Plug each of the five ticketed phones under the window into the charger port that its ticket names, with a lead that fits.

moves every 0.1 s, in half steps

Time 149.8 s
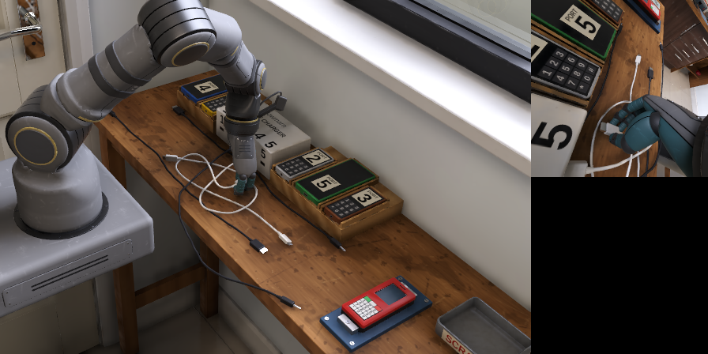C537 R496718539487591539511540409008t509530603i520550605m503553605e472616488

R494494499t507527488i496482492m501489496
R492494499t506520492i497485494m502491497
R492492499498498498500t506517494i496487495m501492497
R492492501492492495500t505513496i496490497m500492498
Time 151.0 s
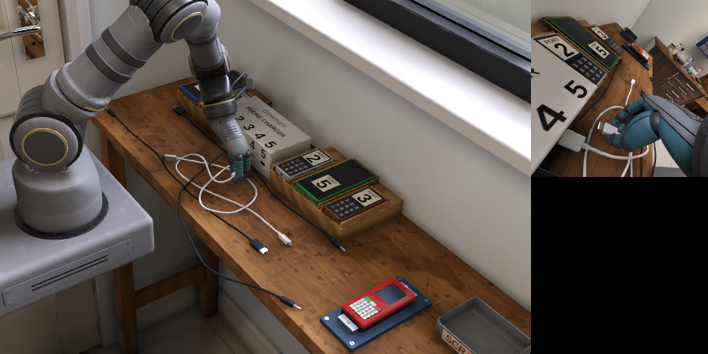C537 R494715541502599511544509410012t511527605i518551606m503551606e468613501

R501494510477470472500
R503494508479472472500t501503499
R505496509482474474500i499497499
R505498507488480479500
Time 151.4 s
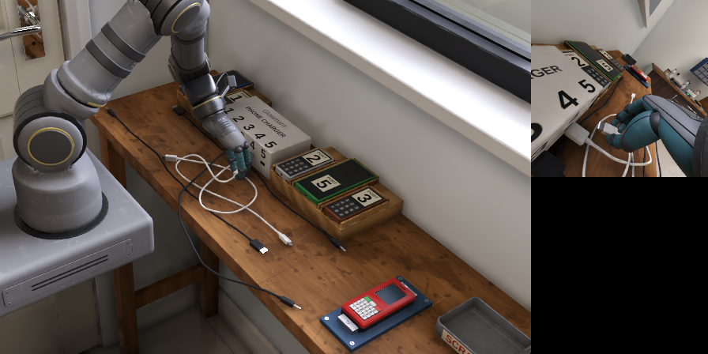C537 R495714542516599501557491418012t512526605i518551606m503551606e467613508

R507498507t500504499
R508498505497494494500t500506498i500496499
hold
hold
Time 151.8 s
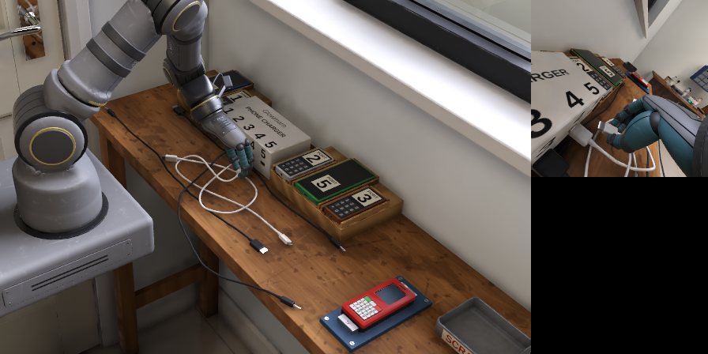C537 R496714543520598499560487421011t511527604i518551606m503551606e467614510

Rt500508498i499494498m500498499
Rt500510498i499493498m500497499
Rt501511497
hold
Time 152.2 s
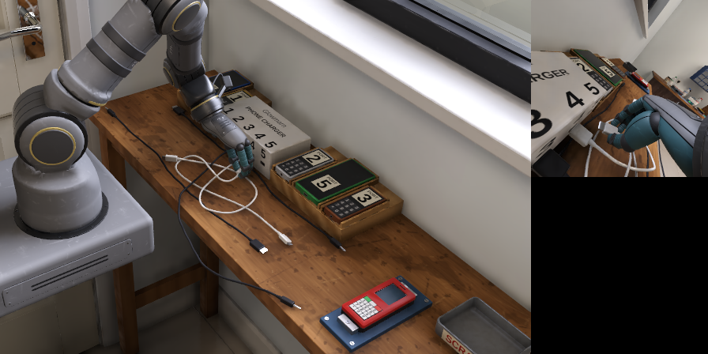C537 R496714543520598499560487421010t511528604i518551606m503551606e467614510

R502500500500504500500t501507498i500494498m501498499
R502498500500510500500t500505499i500495499
R504498502500522502500t500504499i500496499
R504498502500530504500i499496499m500498499
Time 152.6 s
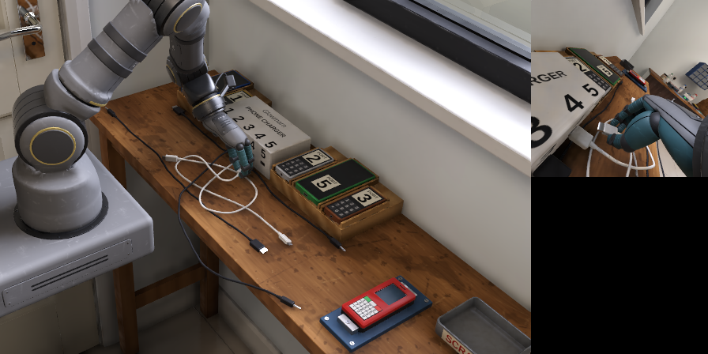C537 R496714543520598498554487417011t511527605i519551606m504551606e467615510

R506500503501538506500i499497499m500499500
R504500502501538506500t501504499
R504498502501532506500
R504498502500522504500t501503499m500499499
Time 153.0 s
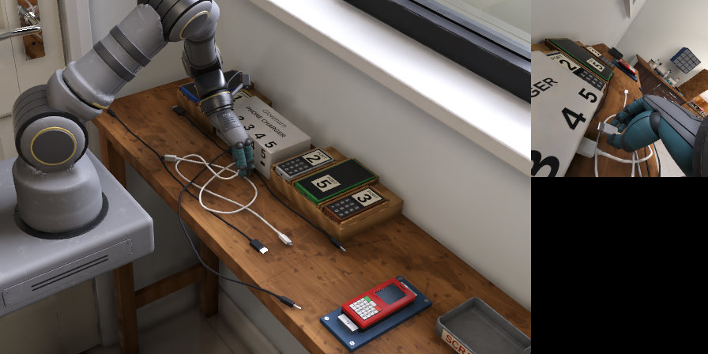C537 R497714543516599495539489408012t511527605i518551606m503552606e469618512

R504498502500514502500i500497499
hold
Rt501505499
Rt502508498i499495498m500498499
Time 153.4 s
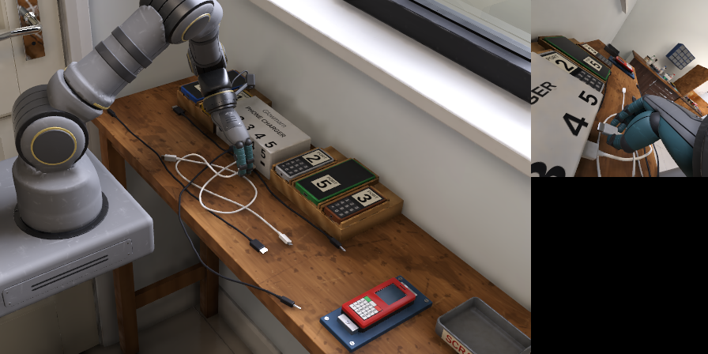C537 R497714544515599494533489406012t511527604i518551606m503552605e470619512

Rt502510497i499494498m500497499
hold
Rt502511497i499492498
R504500502500502500500i499492497
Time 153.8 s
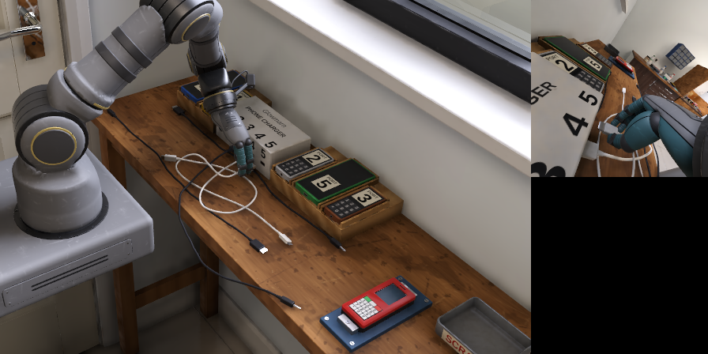C537 R497714544515599494533489406010t511528604i518551606m503551605e470619512

R511500507498504500500t501511497
R517500512498506500500t501509497
R521500512498506500500t501509498i500493498
R517498510
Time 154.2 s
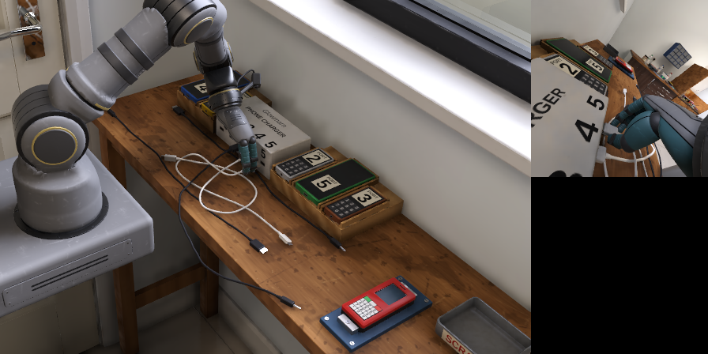C537 R499714545515599492530488405011t511528604i518551606m503551605e471621514

R511498507
R508498505t502508497i499494498m500498499
R506500505t501506499i499495499m500499500
R506500503t501505499i499496499
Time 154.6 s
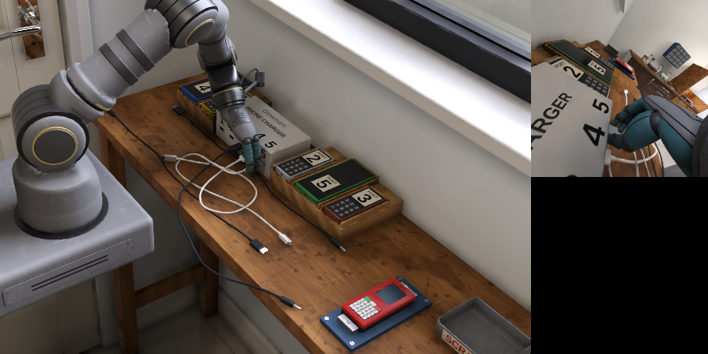C537 R501714546515599492530488405011t511527605i518551606m503552606e472622514

R506500503i500496499
R506500503
R506500503t501504499
R506500503i500497499
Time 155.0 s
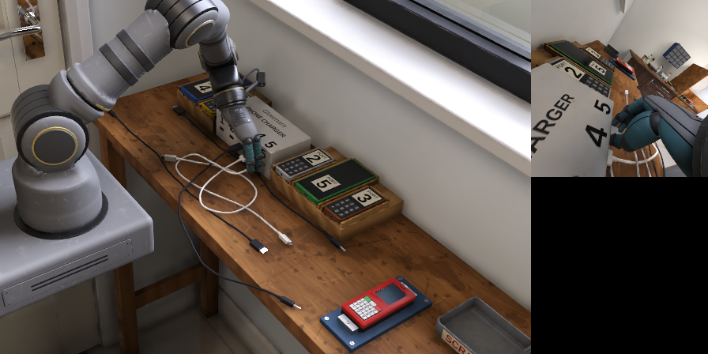C537 R501714547515599492529488405011t510528605i518551606m503552606e472622515

Rt502503499
hold
Rt503502499
Rt503502500
Rt503503500
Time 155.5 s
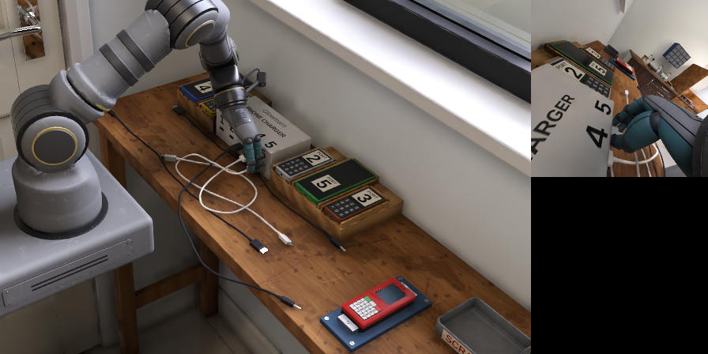C537 R501714547515599492529488405012t510527604i518551606m503553606e472622515

Rt502507498i499494498m501496498
R502500502498504498500t502508498
R502500502496508496500t502506498
R502500504493506493500m500497499
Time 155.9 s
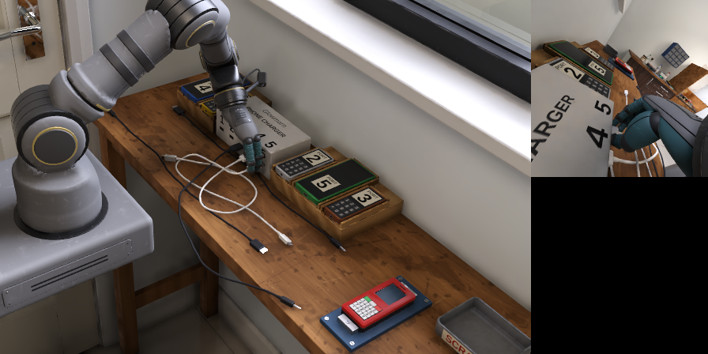C537 R501714547515598491528487405011t510528604i518551606m503553606e472623515

R502500504491504493500t503507498m500496499
R504500504491502493500t503510497i499492497m500495498
R504500502493500493500t503513496i499489496m501494497
R504500502498500498500m501494498
